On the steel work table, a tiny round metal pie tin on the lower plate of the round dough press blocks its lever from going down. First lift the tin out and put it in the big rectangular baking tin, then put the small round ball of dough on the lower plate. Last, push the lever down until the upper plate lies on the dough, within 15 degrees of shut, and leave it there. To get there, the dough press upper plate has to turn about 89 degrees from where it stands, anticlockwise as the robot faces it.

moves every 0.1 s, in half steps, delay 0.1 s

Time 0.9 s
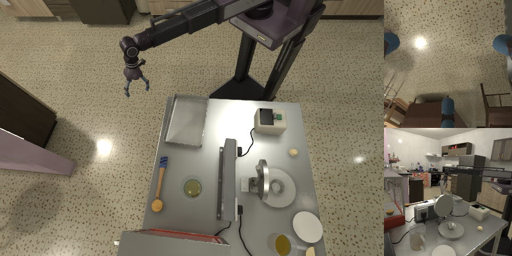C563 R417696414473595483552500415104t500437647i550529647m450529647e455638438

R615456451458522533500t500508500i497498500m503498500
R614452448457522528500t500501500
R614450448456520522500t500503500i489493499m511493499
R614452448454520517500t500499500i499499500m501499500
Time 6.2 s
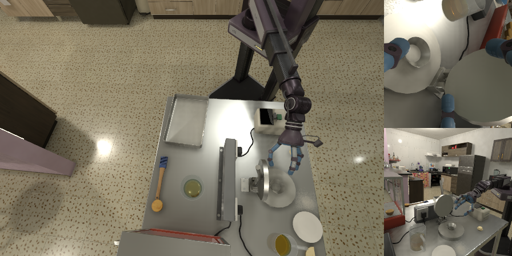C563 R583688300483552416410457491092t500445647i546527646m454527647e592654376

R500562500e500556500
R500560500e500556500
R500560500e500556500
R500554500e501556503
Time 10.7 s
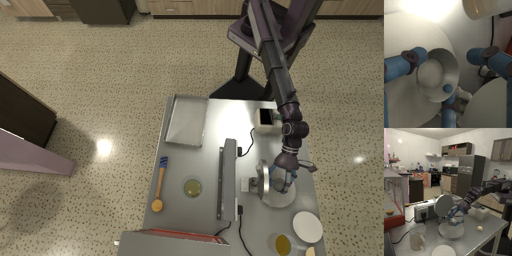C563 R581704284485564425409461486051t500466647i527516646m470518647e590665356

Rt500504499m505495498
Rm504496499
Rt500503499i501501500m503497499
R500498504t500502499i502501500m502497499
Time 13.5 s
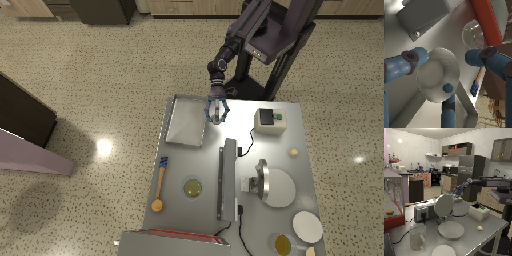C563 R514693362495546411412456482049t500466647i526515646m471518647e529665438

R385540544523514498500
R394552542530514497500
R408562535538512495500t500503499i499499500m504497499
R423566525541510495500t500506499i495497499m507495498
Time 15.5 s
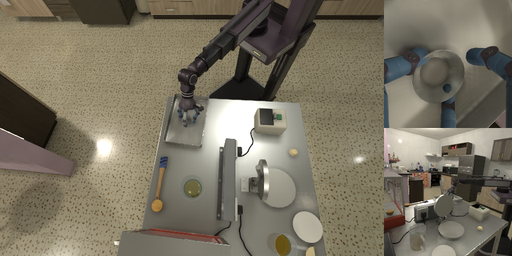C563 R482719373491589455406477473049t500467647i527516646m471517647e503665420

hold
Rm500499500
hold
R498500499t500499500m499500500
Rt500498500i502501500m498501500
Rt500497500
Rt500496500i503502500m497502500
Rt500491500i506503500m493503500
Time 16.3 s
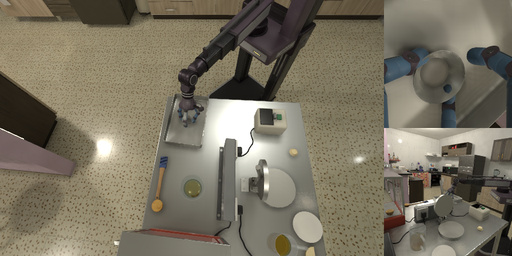C563 R482719373491589455406477473050t500467646i529516646m471518647e503665419

Rt500486501i508505500m488506500
Rt500485501i507504500m488506500
Rt500486501m488505500
Rt500487501
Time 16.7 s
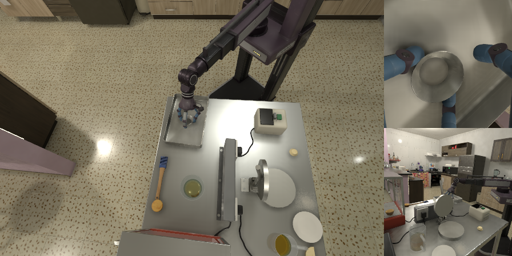C563 R482719373491589455406477473066t500461645i536521646m465522646e503665419

Rt500487502m490502501
R502500501t500484501i503502500m489503501
R501498506494500501500t500477501i508505501m483506501
R503494511492500502500t500471500i511506501m477509500
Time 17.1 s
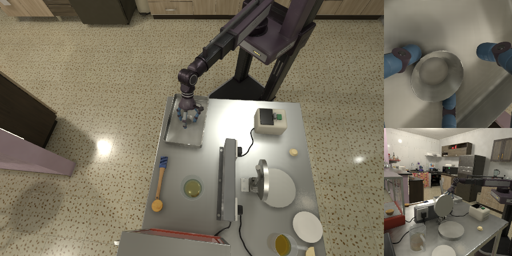C563 R482719373491589454406477474075t500456645i540523647m461524646e503664420

R503490514489500503500t500471499i508505500m476509499
R503488514488500504500t500474498m478507498
R503484514485500505500t500479498m481504498
R503480514482500506500t500496500i499499500m495498500
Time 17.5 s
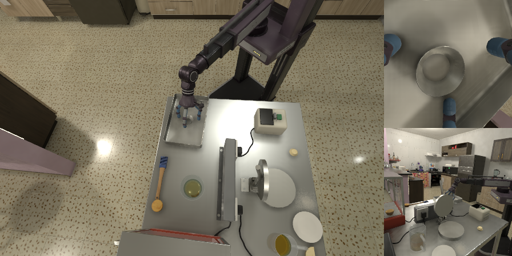C563 R482717375490585449407474475113t500428645i548528647m443533645e505665425

R502474513478500505500t500517502i492495500m513491502
R502468513475500506500t500529501i482490498m529485500
R503462511470500507500t500532498i473484494m536481495
R502456508467500508500t500499500i508505500m498503500
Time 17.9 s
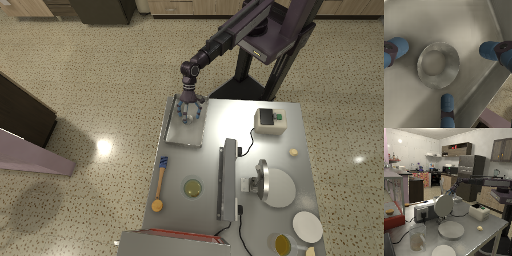C563 R482713377488578439407469479076t500450646i536521646m460522646e507665431

R500452507467500508500t500489501
R500452504468500506500t500491501i515509502m486508502
R501458503474500505500t500496500i508505500m492504500
R500468500482500503500
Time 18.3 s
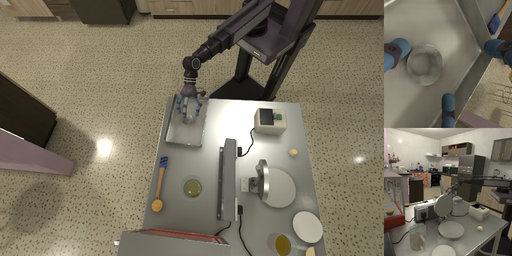C563 R483704377485563424409461486090t500446647i545526647m455526647e510665442

R500480500489500503500
hold
Ri501500500
hold
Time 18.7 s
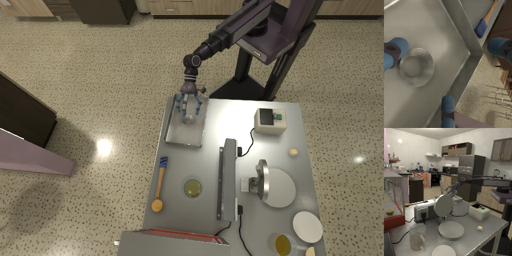C563 R483701377484560421409460488095t500444647i548528647m452528647e510664443

hold
Rt500499500
Rt500495501i504502501m496503501
Rt500486502i512507502m488507502
Rt500482502i517510501m483510501
Rt500480499i518510499m482510499
Rt500489499
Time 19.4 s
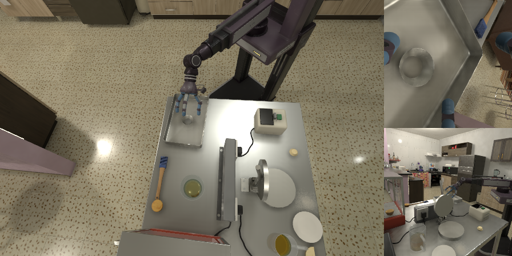C563 R483701377484560421409460488129t500428649i563536648m437536648e510664443

Rt500492498
hold
Rt500499499
R502500497t500505500i497499500m503498500
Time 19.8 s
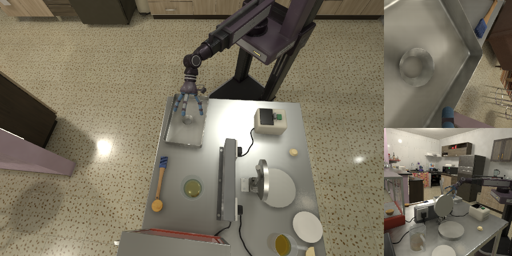C563 R483701377484560421409460488142t500417647i571541647m429541647e510664443

R514500490t500511500i492496500m508496500
R532500480500502500500t500512500i490495500m510495500
R554500465500504500500t500510500i491495500m509495500
R575498455498506499500t500507500i491495500m509495500
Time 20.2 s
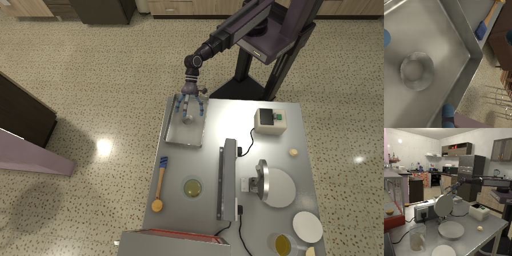C563 R485701376484559421409460488130t500428647i564537647m437537647e512664442

R595496441497508501500t500505500i491495500m509495500
R607496434497508501500t500505500i491495500m509495500
R614496430497508501500t500506500i491495500m509495500
R615494428497508501500t500507500i491495500m509494500
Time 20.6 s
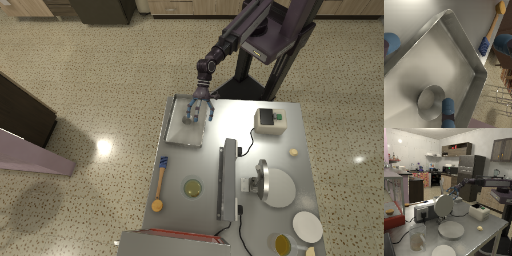C563 R502701365480559422409459493106t500437647i551530647m449530647e531664432

R617494429496508502500t500508500i491494500m509494500
R617494429494508501500t500508500i491494499m510494499
R619494430496508500500t500508500i490494496m510494495
R618494432496508500500t500508500i490494491m510494491
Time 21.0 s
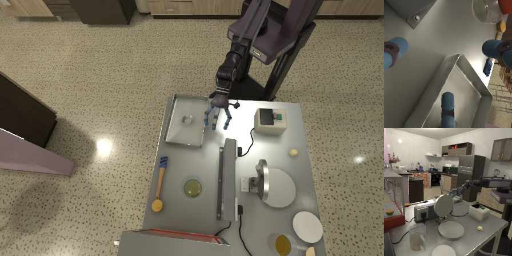C563 R522700353475557422409458499082t500446647i541523646m460523646e549665423

R619492433496508500500t500508500i494497494m505497494
R621492434497510501500t500510494i496498494m504498494
R621492434497510501500t500512490i497498495m503499495
R622494437498512499500t500509493i498499499m502499499
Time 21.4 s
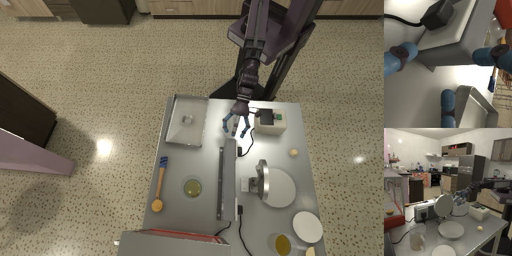C563 R540699342471555422409458504063t500456646i532519639m468518639e563665415

R622498439498514499500t500506500i491495495m509495495
R623500442500514500500t500498502i499500499m500500499
R626504444501516498500t500501497
R627506447502518497500t500505494i498499498m502499498
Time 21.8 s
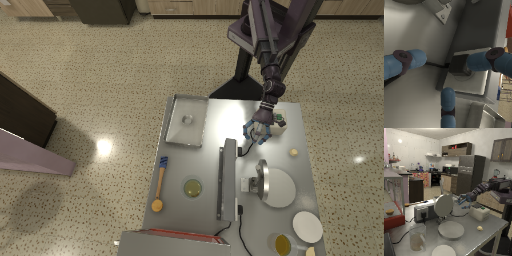C563 R564698330464555424410458512049t500464641i526515635m473515634e589665400

R628510452505520496500t500502495i502501500m498501500
R629512455505522496500
R632516462508524495500
R632520469510524492500
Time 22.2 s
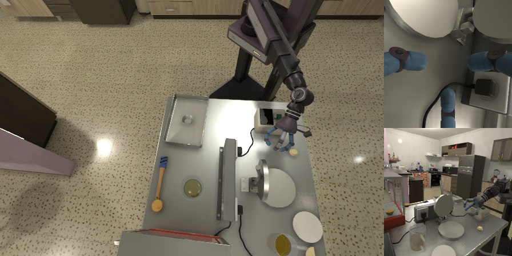C563 R587700322456558431411459522050t500467635i528517635m471517634e612665388

R631530487515526488500
R621538507518526486500
R595544533523522481500
R565544550523516481500
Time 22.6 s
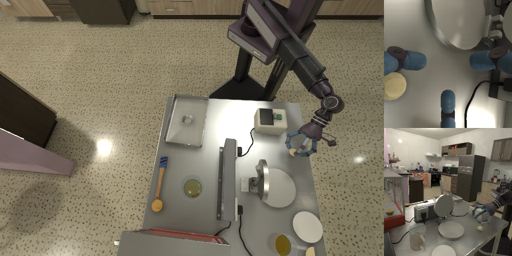C563 R609705321451566444413463533052t500466635i529517635m471517634e632665379

R535536554520510482500
R514528546514506485500
R504516528508502491500
hold
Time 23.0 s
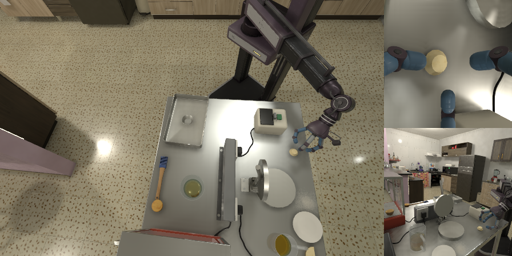C563 R615712330454576454412468534052t500466635i529517635m471517634e634665382

hold
hold
R491508492505500496500
R484514483508500491500
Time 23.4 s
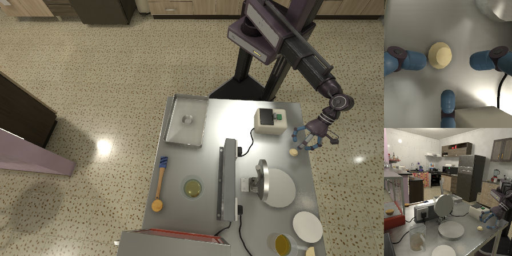C563 R615712331455577455411468534052t500466635i529517635m471517634e634665381

R480524478514500485500
R482530480519500481500
R487532487522500480500
R491530492520500479500
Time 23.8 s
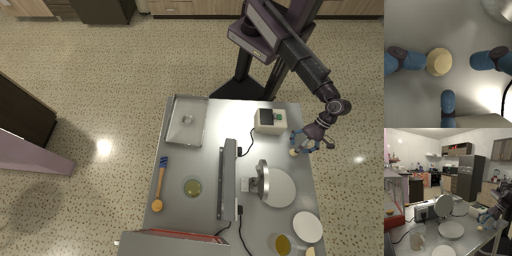C563 R612717328462585462409473531052t500466635i529517635m471517634e627665374

R494524494519500481500
R495520497516500482500
R498518499514500485500
R498514499513500487500
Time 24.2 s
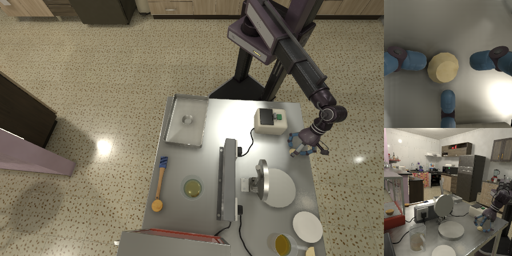C563 R611721327472592472406481529052t500466635i529517635m471517634e622665368

R498512499513500487500
R498510499512500489500
R498510499512500489500
R498508499512500489500
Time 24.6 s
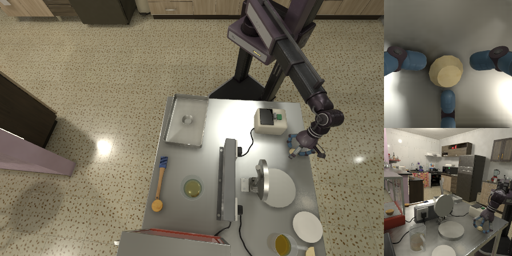C563 R611723327478595478405485528052t500466635i529517635m471517634e619665365

R498508499512500489500
R498506499511500490500
R498506499510500492500m500500501
R499506497508500491500
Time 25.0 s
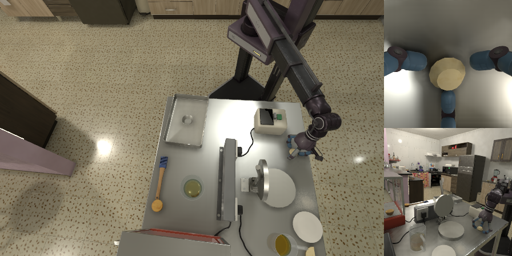C563 R611725327485598485404490527051t500467634i529517635m471517634e615665360

Rt500504499i495497498m504497499
Rt500510499i491495498
Rm504496500
Ri495497499m504497500
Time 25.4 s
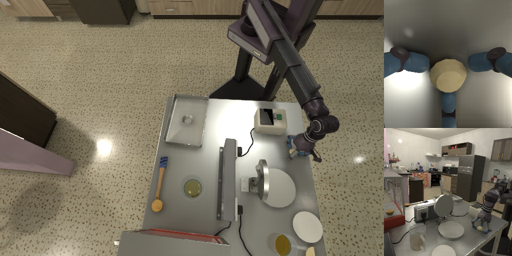C563 R611725327489599489404492526042t500472632i525515634m474516632e614665358

Ri500500499
Rt500502499i497498498m502499499
Rt500502499m501499499
hold
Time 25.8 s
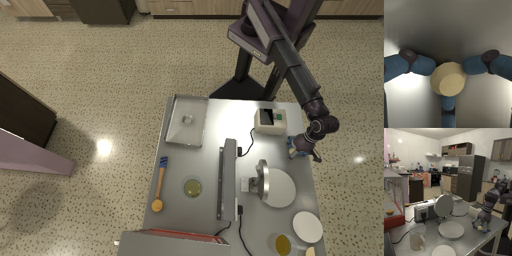C563 R611725327489599488404492526033t500477632i521512632m477513632e614665359

hold
R499496502
R499484502e500486500
R500474500e500474500
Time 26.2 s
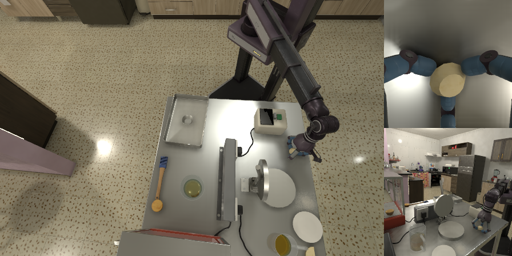C563 R611725327489599488404492526032t500478632i520512632m477513632e614665359

R500472500e501472498
R500482500
hold
hold
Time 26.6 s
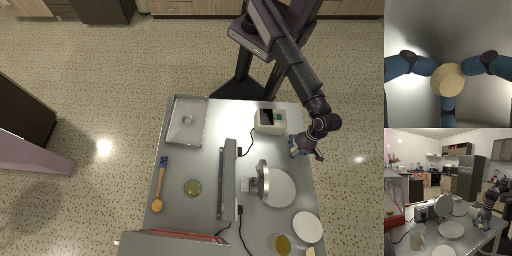C563 R611721327489599488404492526032t500478632i520512632m477513632e614660359

hold
R500496500497500505500
R500494500492500509500
R500490500486500515500
R498486496481500519500
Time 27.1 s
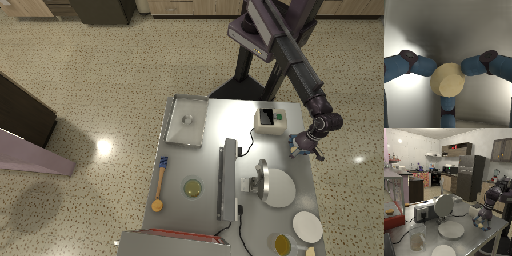C563 R611721327486598486404490526032t500478632i520512632m477513632e615660360

R491478488475500525500
R480472471470500529500
R460468447471500527500
R442470422476500523500
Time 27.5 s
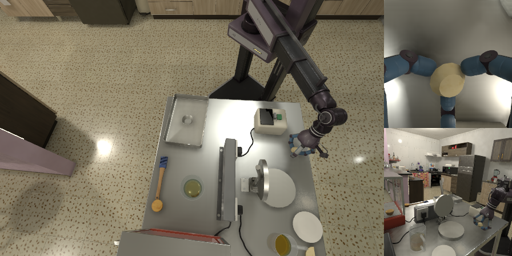C563 R610717324474593474406481528032t500478632i520512632m477513632e620660365

R429478402484500518500
R424486394491500511500
R421496392
R422502395501500498500
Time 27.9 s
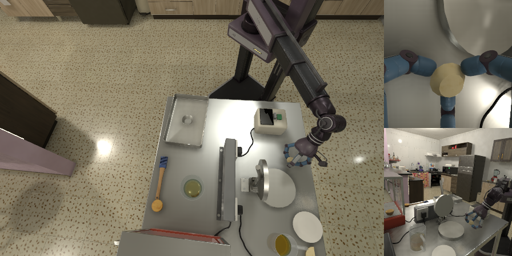C563 R597713306463586464409474531032t500478632i520512632m477513632e613660351

R427510405507498493500m502500499
R438514417510498487500
R455518439513500487500
R469516459513500487500t500501500m501499500
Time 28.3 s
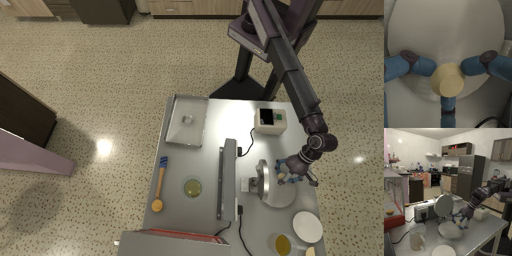C563 R585715290467589467407477529032t500478632i520512632m478513631e601660334

R480514476512500489500
R488510485509500489500
R494510491508500491500
R494508494508500491500t500502499
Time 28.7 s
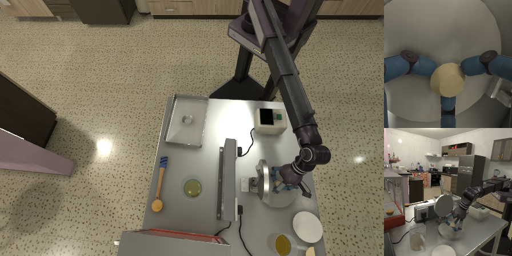C563 R582717286474593473406481528032t500478632i520512632m478513632e596660327

R496508495508500491500
R498506496508500491500m502499499
R498506499507500493500t500501500
R498506499506500494500i499500500m501499499
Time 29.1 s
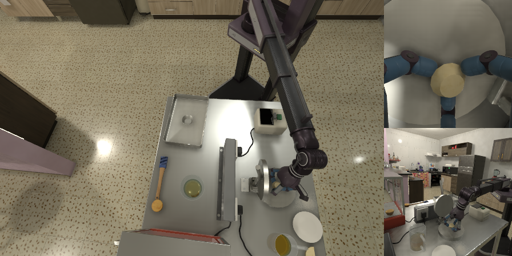C563 R581719285479595478405485527031t500479632i520512632m478513632e593660324

R498504499505500496500m501500500
R500502500t500499500i501500500m499500500
Rt500498500i501500500m498501501
Rt500497500i502501500m498501500
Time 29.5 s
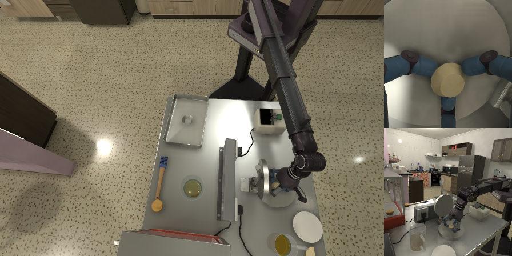C563 R581720285481596480405486527032t500478632i521512632m477513632e592660322

Rt500497500i503502500m497502500
Rt500493500i505503500m494503503
Rt500490503i507504502m491505507
Rt500489503m490506508
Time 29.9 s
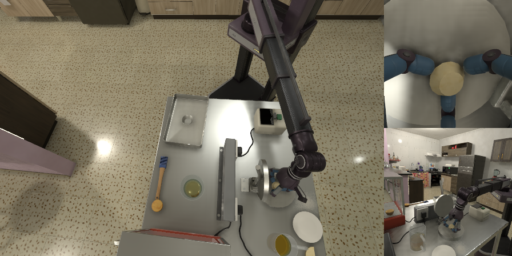C563 R581719285481596480405486527040t500473632i525514633m475515632e592660322

Rt500491503m488506508
Rt500492503m486507508
Rt500493503m484508509
Rt500493503m482509509
Rm480510509
